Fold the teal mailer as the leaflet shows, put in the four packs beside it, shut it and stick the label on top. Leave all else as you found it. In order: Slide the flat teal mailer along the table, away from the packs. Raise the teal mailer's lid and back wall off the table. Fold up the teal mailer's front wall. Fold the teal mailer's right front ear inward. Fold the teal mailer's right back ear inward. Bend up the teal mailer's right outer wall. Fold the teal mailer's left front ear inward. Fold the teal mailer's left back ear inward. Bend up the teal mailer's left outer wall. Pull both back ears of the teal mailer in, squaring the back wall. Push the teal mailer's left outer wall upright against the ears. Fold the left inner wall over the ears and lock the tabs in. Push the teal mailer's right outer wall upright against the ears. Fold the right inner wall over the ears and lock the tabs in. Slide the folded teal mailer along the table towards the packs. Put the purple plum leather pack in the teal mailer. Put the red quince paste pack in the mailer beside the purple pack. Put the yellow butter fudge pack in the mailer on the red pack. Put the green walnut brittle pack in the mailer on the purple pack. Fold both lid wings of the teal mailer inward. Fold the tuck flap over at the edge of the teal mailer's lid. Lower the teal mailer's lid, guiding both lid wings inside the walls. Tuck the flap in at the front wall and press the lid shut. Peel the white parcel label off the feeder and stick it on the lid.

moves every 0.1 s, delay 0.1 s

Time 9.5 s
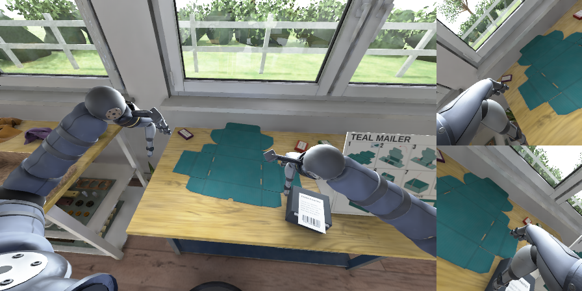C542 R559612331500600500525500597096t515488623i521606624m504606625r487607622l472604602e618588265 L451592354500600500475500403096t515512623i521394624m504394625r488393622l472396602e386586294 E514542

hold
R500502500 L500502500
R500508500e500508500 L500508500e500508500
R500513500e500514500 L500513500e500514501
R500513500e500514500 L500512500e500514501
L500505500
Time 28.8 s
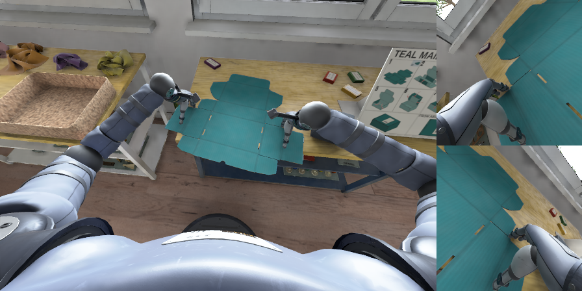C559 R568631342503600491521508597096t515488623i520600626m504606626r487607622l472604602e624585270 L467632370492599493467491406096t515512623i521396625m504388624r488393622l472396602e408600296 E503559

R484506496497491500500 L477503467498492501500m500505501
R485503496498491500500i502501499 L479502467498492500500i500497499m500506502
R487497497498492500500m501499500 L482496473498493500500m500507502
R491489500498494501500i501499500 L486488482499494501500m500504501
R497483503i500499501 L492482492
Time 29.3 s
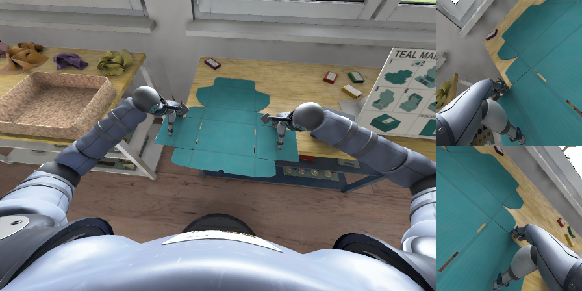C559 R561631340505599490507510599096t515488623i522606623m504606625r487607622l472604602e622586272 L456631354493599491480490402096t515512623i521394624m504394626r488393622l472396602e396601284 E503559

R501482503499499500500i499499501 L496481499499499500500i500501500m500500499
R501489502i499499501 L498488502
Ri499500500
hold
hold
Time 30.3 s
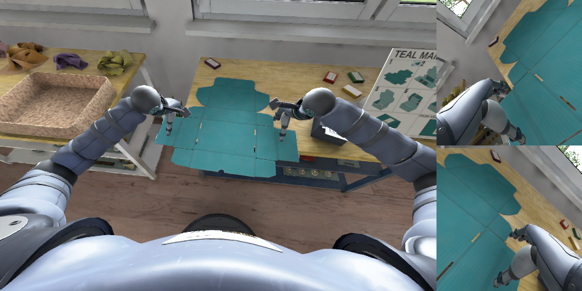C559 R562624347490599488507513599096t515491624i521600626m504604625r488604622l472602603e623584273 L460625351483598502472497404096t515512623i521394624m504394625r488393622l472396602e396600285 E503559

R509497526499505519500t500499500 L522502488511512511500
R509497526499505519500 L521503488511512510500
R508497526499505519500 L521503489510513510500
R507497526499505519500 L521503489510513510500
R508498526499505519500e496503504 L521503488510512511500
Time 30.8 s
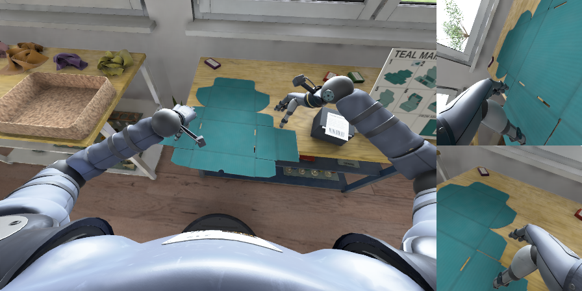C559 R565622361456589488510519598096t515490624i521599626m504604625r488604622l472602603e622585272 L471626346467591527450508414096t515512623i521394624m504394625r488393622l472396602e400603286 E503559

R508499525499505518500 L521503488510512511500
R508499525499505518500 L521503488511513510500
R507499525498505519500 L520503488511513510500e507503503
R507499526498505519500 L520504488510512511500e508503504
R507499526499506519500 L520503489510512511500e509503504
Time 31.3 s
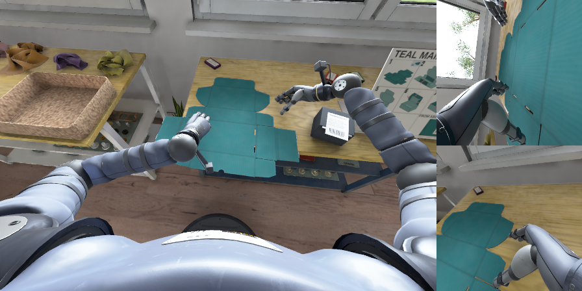C559 R568621375427567490511526596096t515490624i521599626m504604625r488604622l472602603e617589278 L482627340460575553429511430096t515512623i521394624m504394625r488393622l472396602e405605288 E503559

R507499526499506518500 L520504489510513510500
R507499525499505518500 L519504489511513510500
R507499525499505518500 L518504489511512511500
R507500524498505518500 L518504489510512510500
R506500522498504516500 L517505490509511509500
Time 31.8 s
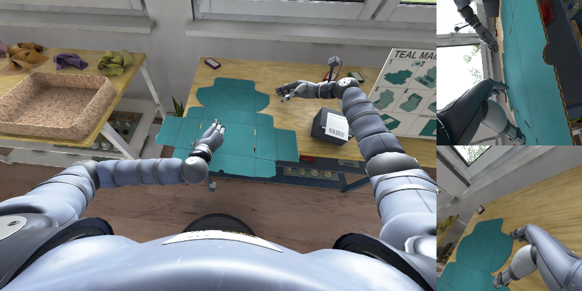C559 R571619389407538497510532594096t515490624i521599626m504604625r488604622l472602603e605592288 L492628335462554575413508451096t515512623i521394624m504394625r488393622l472396602e409608288 E503559

R503500516499503512500 L511509493507507506500
R501500510500503507500 L506512497505504503500
R501500504500502503500 L502512498505501501500
L500510498508500499500
L500507498511500498500
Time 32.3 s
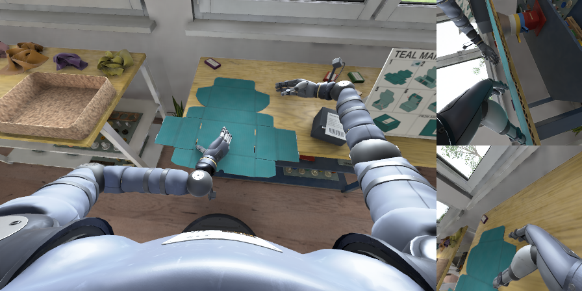C559 R572619394403526500509533594096t515490624i521599626m504604625r488604622l472602603e599590294 L496633333464543583410507457096t515512623i521394624m504394625r488393622l472396602e411610287 E503559

L499505498513500498500e499504494
L499505499514500497500t505500500e499504495
L499505499514500497500
L499504499511500498500t508500501
L499503500508500498500t509500501
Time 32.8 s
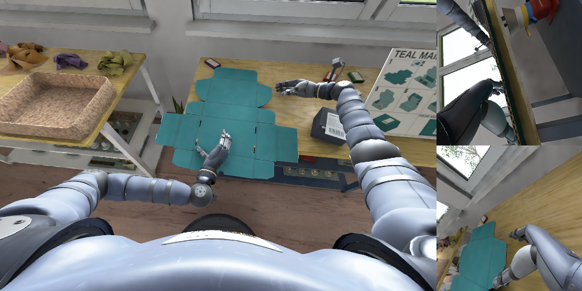C559 R572619394403526500509534594096t515490624i521599626m504604625r488604622l472602603e599590294 L496634333466523591410520461096t510512622i521394624m504394625r488393622l472396602e411613284 E503559

L499502500t510500501i500501501
Li500500501
Lt510499500
Lt510499500
R499500501 Lt511499501
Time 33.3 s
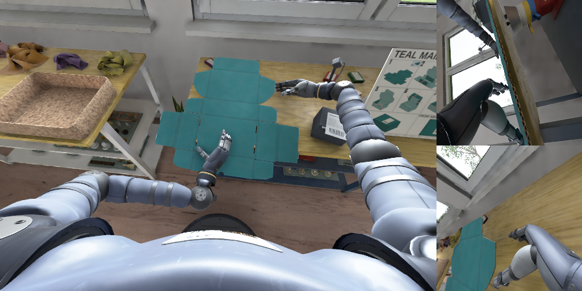C559 R572619394403526500509534594096t515490624i521599626m504604625r488604622l472602603e599590294 L496634333466519592410523462096t513512623i521395624m504394625r488393622l472396602e411614283 E503559

R492500503 Lt512499501
R483499504 Lt512499501i501499500
R474498506 L499503501
R469498508
R466498509
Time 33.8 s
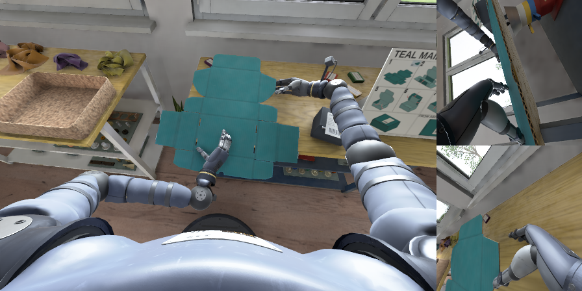C559 R563618396403526500509533594096t515490624i521599626m504604625r488604622l472602603e597592294 L496634333466518592410523462096t515512623i520394624m504394625r488393622l472396602e411613283 E503559

R466498508 Lt510499500i502499500
R470497507
R476496505
R486495501499500500500 L499503501497500500500t511499500
R495495497498499501500 L500503502495500500500t513499500
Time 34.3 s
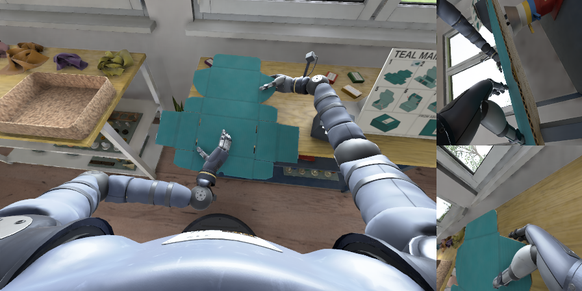C559 R548616399403526500509534594096t515490624i521599626m504604625r488604622l472602603e592594296 L496633333466519592410522462096t515512623i521394624m504394625r488393622l472396602e411613283 E503559

R500494496498499501500 L499502503491500500500t513499500
R501493496498499501500e507497499 L499502503487500501500i502500500
R501493496499498501500e508496498 L499502504485500501500t513498500
R500493496499498501500i500505498 L499502504484500501500t512498500
R500493495498498501500i500505498 L499503504483499502500t510497500
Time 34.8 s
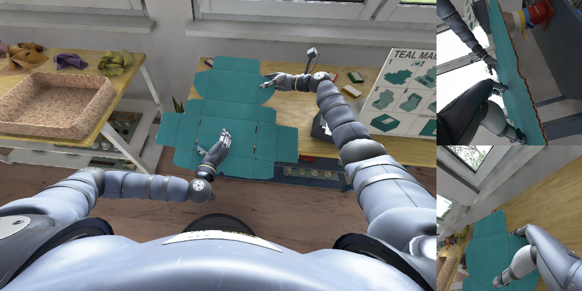C559 R548612397403524496506537593096t515490624i521600626m504604625r488604622l472602603e595592296 L496633334466537587409512460096t519513623i519394624m504394625r488393622l472396602e410611286 E503559

R500493494498498502500i500506498 L499504504483499503500t507497500i504500500e502492511
R501490488496494504500 L499507504483499503500t504496501i505500500e502492511
R501486482494490505500 L499509504484499503500t501496501e503494509
R502483477493487507500 L498510502487499502500t501496501e503497506
R502482474493485508500 L498510502491499502500t498495501
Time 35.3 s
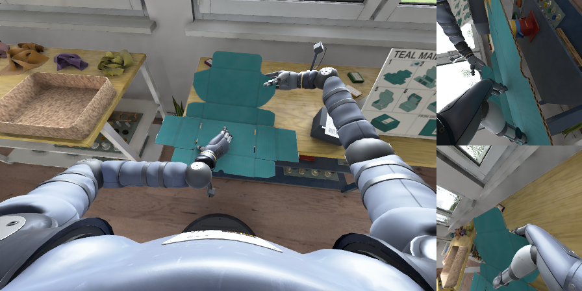C559 R548605388403515481490544589096t515490624i521606624m504604625r488604622l472602603e598590295 L496634334465557575409499459096t517512622i516395624m504394625r488393622l472396602e410607290 E503559

R500483472493486506500i500499500 Lt502496501
R498484470495489503500 Lt500496500i509498500
R496488467498492500500 Lt502498500i510498500
R494491465501495498500i501500500 Li511498500
R493494464504497497500 Lt501498500
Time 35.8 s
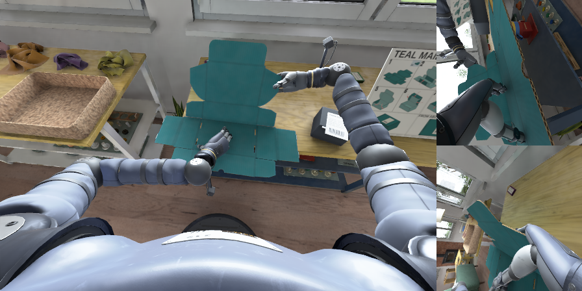C559 R547596370407510464473549583096t515490624i521603625m504604625r488604622l472602603e605592288 L496634334466558574409499459096t516510622i516394624m503394625r488393622l472396602e410607291 E503559

R492498463508498497500i500501499 Lt503499500i512499500
R491500463512498497500 Lt502499501i513500500
R491501463514498496500e520506467 Lt499498501
R492504467515496496500i499502499e517503472 Lt503498501i514500500
R494506471515494496500i499503498e511504477 Lt502498500i514499500
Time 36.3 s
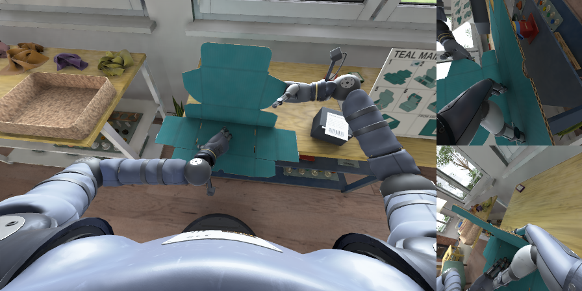C559 R543597350410525464473531591096t515490624i521601626m504604625r488605621l472602603e616597271 L496634335466558574409500459096t516509623i517395624m504394625r488393622l472396602e410607291 E503559

R495509474515492495500i499504498 Lt501499500i515499499
R496510475516491495500 Lt498499500
R496511476517492495500i500506497r500499500 Lt502500500i516499499
R496512476517492495500i500507497 Lt501500500
R497514477516492496500i500507497 L498511500t500503501i516499499
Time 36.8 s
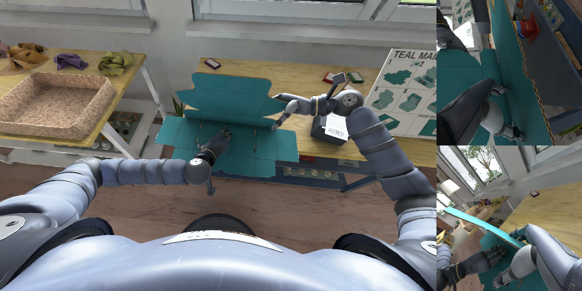C559 R541602336419546464462505592096t515490624i521603625m504605625r488605621l472602603e620599260 L496633335466558574409501458096t517509622i519395624m504394625r488393622l472396602e410607291 E503559

R498516478516492497500i500503499 Lt498503501i517499499
R498520478517492497500i501501500m500498501 Lt497503500
R498522478516492496500i501500500r500498501 Lt500502499
R497521480513493497500 Li517498498
R498518485510495498500 Lt501501500
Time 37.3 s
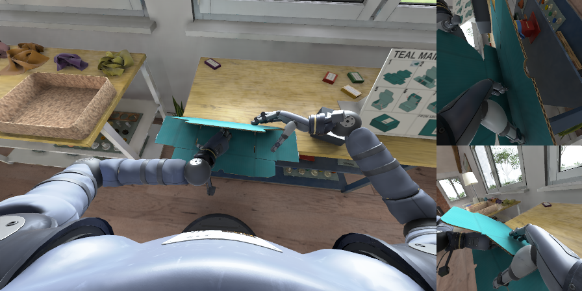C559 R540612324427561470450481584096t515490624i521604625m504604626r487605622l472602603e621603248 L496633335466558574409501458096t515512623i520395624m504394625r488393622l472396602e410607290 E503559

R499511492505497499500
R499505498m500498500 Li517498498
R499500503496500500500r500496501
R500496508493501501500m500496500r500495501 Li518497497
R501490515489503502500 Ll498499500
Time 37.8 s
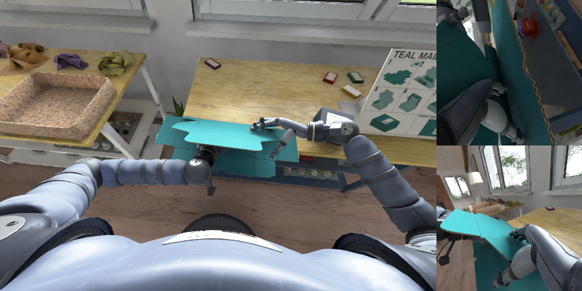C559 R540614323427562471449478583096t515490624i521604625m504604625r487606621l472602603e621603246 L496633335466558574409501458096t515513623i520395624m504394625r488393622l473396602e410607290 E503559

R501484522485505503500r500496501
R502481526482507503500m500500501 Li518496497
R502481527481508503500m500501500
R501483527481507504500m500502500r499500500 Ll500499500
R501484527482508504500r500502500 Li519495496
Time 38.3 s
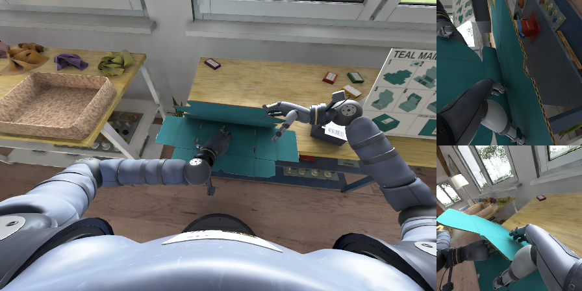C559 R541604335419546463460503591096t514489623i521604625m504603626r488601622l472602603e619600259 L496633335466558574409501458096t515513623i520394624m504394625r488393622l472396603e410607290 E503559

R502487528482508504500r500503499
R502490528482508505500
R502491528483508505500 Li520494496
R503492528484507504500t502502500
R503495529485506503500
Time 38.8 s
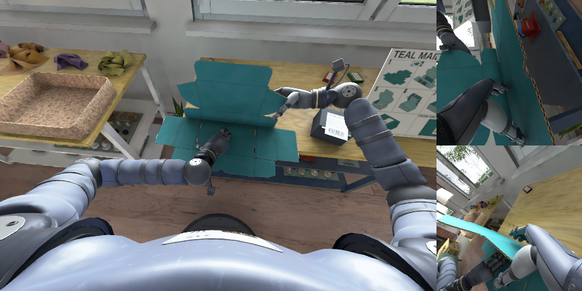C559 R543597349411526463470529591096t514490624i521604625m504604625r487604621l472602603e616598270 L496633335466558574409501458096t515513623i520394624m504394625r488393622l472396602e410607290 E503559

R504497531487504503500t502501500 Li520494495
R506498531488502503500
R508499531489501503500 Li521494495
R511502531491502502500
R515504530493502502500t500499500
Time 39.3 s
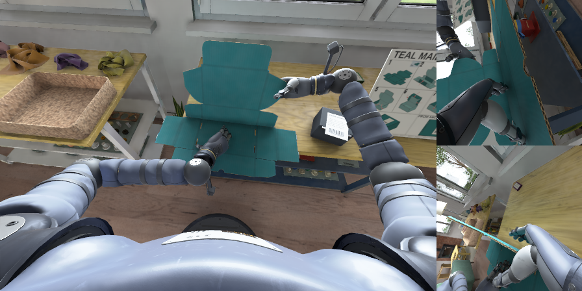C559 R546596364408513462472546584096t516491624i521604625m504604625r487604621l472602603e609594283 L496633335466558574409501458096t515513623i521391623m504394625r488393622l472396602e410607290 E503559

R521505526495502502500t499499500
R526505521498502502500t499508501i500494501m500496500r500495500l500499501 Li520496496
R534504510499501501500t499515501i500486501m500488500r500487500l500493503 Li520496496
R542502498r500487500 Li520497496
R547500489t500511500i500490500m500488500r500487500l501493503e519490490
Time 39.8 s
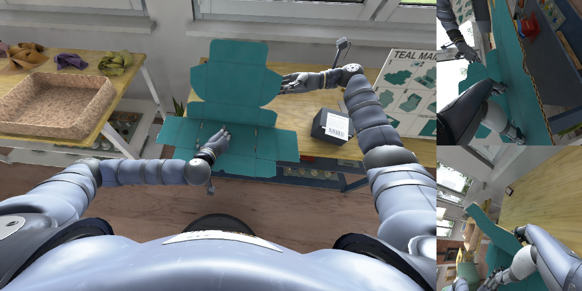C559 R562597371407509464472549582075t515503625i521592626m504594625r488594621l472597606e607589289 L496633335466558574409501458096t515513623i521391623m504394625r488393622l472396602e410607290 E503559

R546499485500499499500t500511500i500490500m500488500r500487500l501493503 L501511500i520497497
R536499488t500506500i500490500m500488500r500488500l500487503 L502507503i520497497
R522500494t500505500i500490500m500490500r500495500l500489502 L502502506i520497497
R510501498t500503500i500496500r500496500 L503496507
R503501500i500497500l500496500 L503490507496500505500i516497496
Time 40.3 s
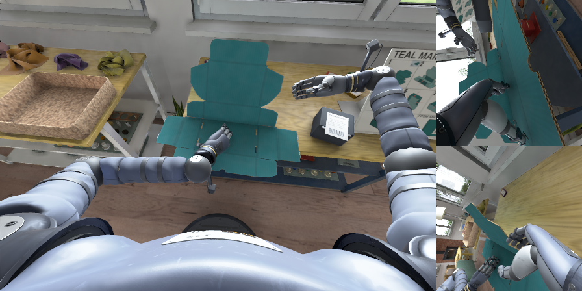C559 R578596365408509463472550582053t515512625i521580626m504580626r488580621l472583609e613586285 L496631336466558574409500458096t515512623i528392623m504394625r488393622l472396602e411607291 E503559

Rt500503500 L503487505i511497496
Rt500501500i500497500m500499500 L502486502i505496497
Rt500506499i500495499m500498499 L501490501i494497499
Rt500501500i500500499m500499500 L500496500i486500501
Li486501501
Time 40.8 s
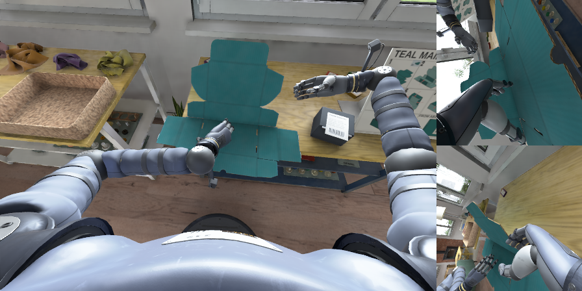C559 R578596365408509463472550582045t515517624i521575625m504577625r488578621l472580609e613586284 L497626337464559572409495458096t515512623i536393623m504394625r488393622l472396602e413604295 E503559

Ri500503500m500501500 Lt500496501i488504501m500505500r500504500l500503502
Lt500488501i494510500m500513500r500512500l501509505
R500500500 Lt500487501i497510500m500513500r500512500
Lt500487500m500513500r500512500l501509504
Lt500488500i500509499m500512500r500512500l500510503
